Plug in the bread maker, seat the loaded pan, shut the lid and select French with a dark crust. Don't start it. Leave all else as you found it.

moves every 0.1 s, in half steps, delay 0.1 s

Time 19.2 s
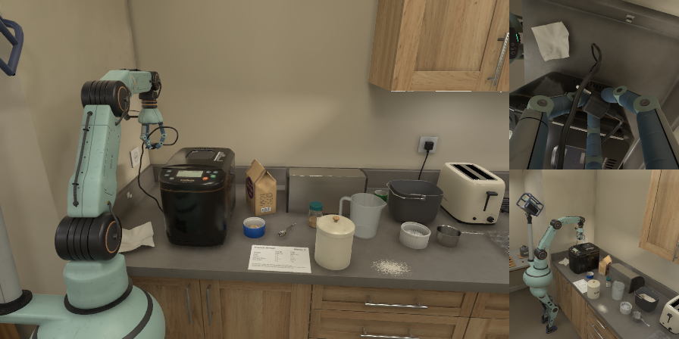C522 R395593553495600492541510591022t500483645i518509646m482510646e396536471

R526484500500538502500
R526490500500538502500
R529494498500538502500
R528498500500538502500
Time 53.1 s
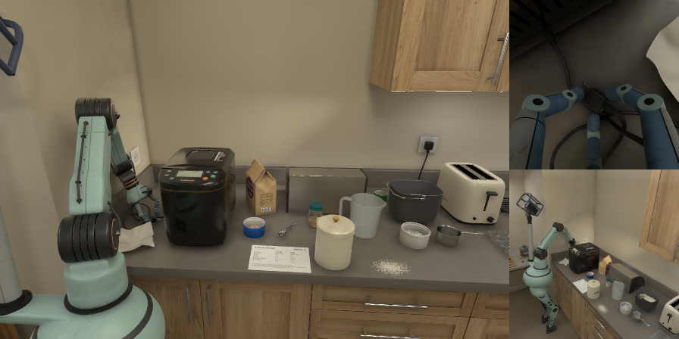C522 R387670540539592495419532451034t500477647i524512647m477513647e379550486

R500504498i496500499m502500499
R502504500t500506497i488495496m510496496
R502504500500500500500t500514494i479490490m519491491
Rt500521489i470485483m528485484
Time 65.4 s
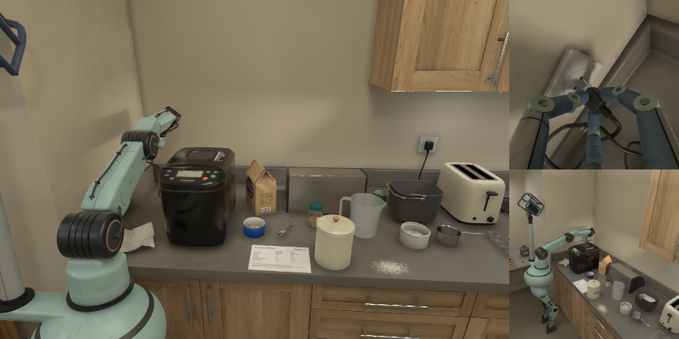C522 R365623605438577515578563498022t500483646i518506645m482510646e399581509

R494500499
R492500501
R492500501
R492502501
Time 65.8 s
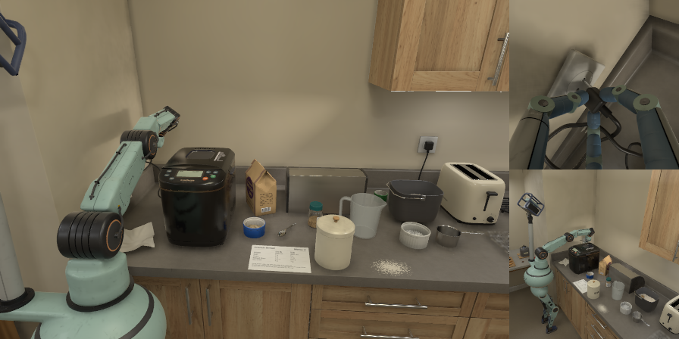C522 R364623605438577515578563498022t500483646i518507645m482510646e398581509

R492500499
R500500500
hold
hold
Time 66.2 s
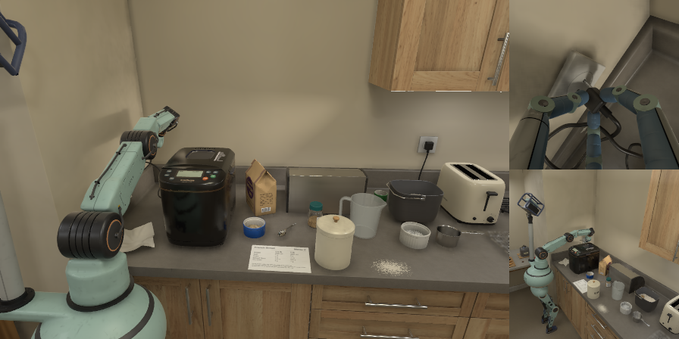C522 R364623605438577515578563497022t500483645i518507645m482510646e398581509

hold
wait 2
R498500498
R496500497498500498500
R490502499
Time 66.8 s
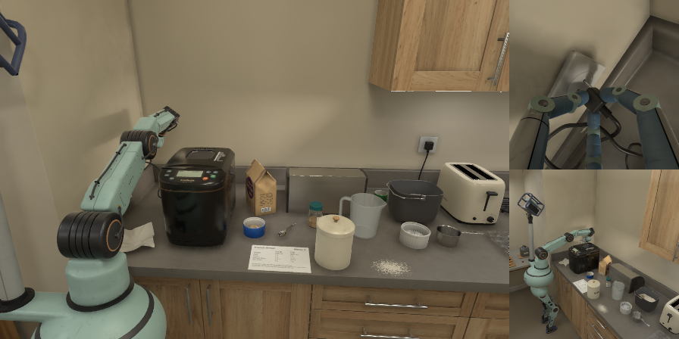C522 R364623605439577515578563497021t500483645i518507645m482510646e398581509

R486502498
R484502498
R482502500
R478502499
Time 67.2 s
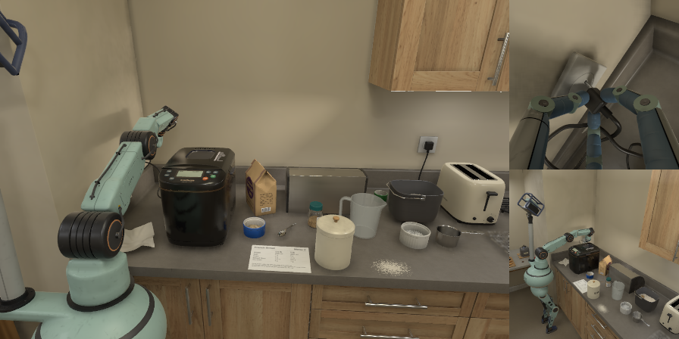C522 R363623605439578515578562496021t500484645i518508645m482511646e397582509

R478502499
R478502499
R478502499
R478502499
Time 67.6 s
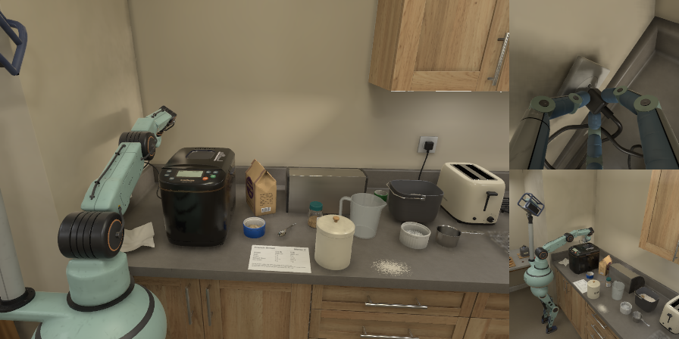C522 R361623605439578515578562496021t500486644i518509645m482512646e396582509

R478502499
hold
hold
Rt500519488i470482480m530481479
Rt500529479i459476464m540475463
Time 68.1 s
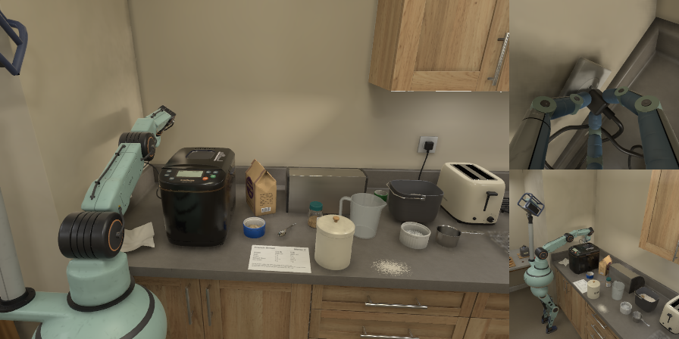C522 R360623605439578515579562496021t500487644i518511645m482512646e396583509

Rt500532475i457475458m543474457
R478504499
R474504498i457474458
R470504498
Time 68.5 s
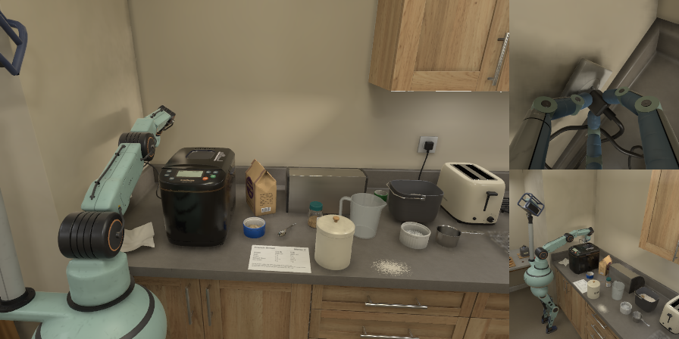C522 R360623605439578515579562496019t500489643i517511645m482510645e396583509

R466504499
R468506500
R474508498t500521483i455483461m541482462
R472508498
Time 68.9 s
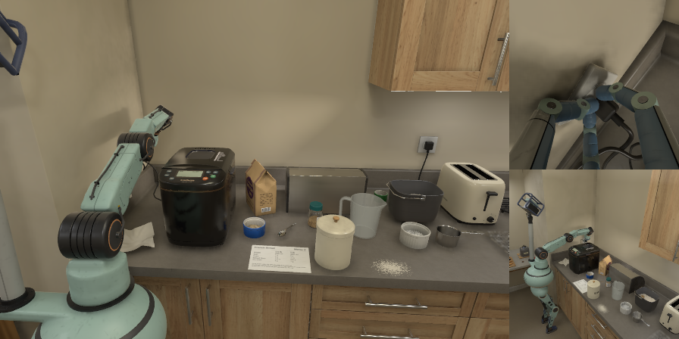C522 R357623605438577515578563497008t500498639i519501643m484502643e394583510

R470508500
R470510500
R470510500
hold
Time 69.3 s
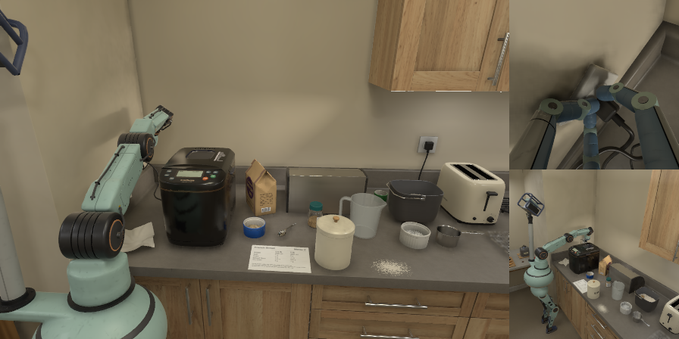C522 R357622605438577515578563497008t500499639i519501643m484503643e394583510

hold
R474510498t500517485i458482464m540482465
R478510499t500506495i470487481m528488481
R482510500t500488504i491499498m508500498
R486510498t500478508i506508504m495507503
R490510499t500475509i507510505m494508504
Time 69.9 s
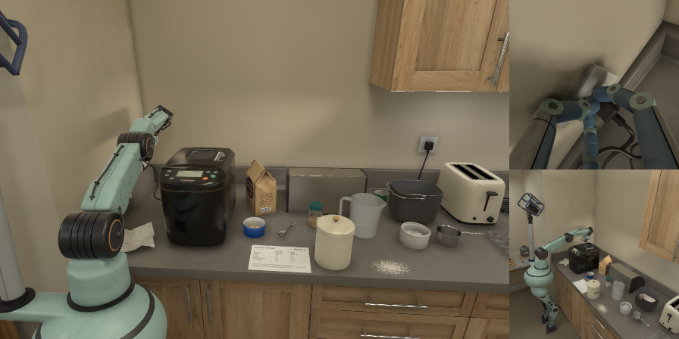C522 R357623605439577515578562497007t500499638i516498642m484502643e395583509

R492508499t500471510i508513506m494510504
R494506499t500469511i509517507m497509503
R494506497t500469509i507518506m500504501
R492502499t500471507i499510501m502501500
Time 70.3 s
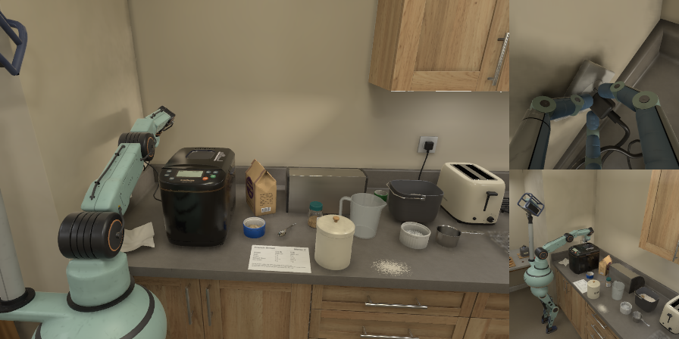C522 R360623605438577515578563497027t500485643i524509648m478512647e396582509

R492500499t500472506i496502499m502498499
Rt500473506i495498498
R486498498t500473506i497496499
hold
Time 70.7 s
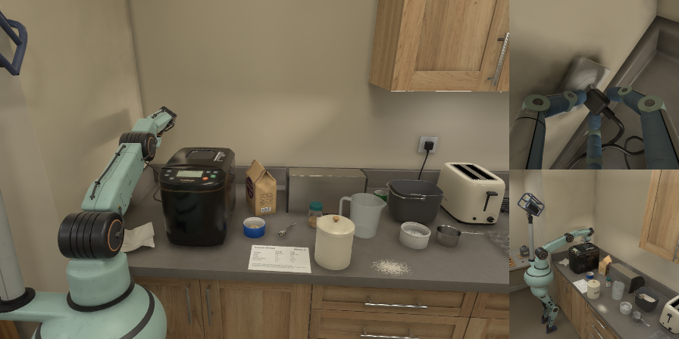C522 R361624605439578514578562497030t500480644i521514647m480512647e396583509

Rt500492503i495497498m505497498
R484498498500500502500t500500501i492496497m508496497
R494498499503498506500t500502500
R506502497505496511500t500501500i491494496m508496497
